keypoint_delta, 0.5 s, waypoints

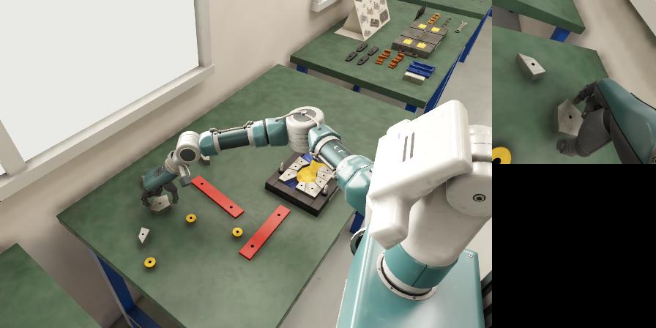R -243 824 690, 0 100 1, -98 0 -18, 45, tips 15 6 124, 15 88 125, 6 43 74, -10 40 66, -22 39 60. Base. Camera 1696, 2 69 72, 100 -2 0

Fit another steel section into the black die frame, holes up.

R500505499492499498508499501t500506500i500495500m500500500r500500500l500500500 B500500500
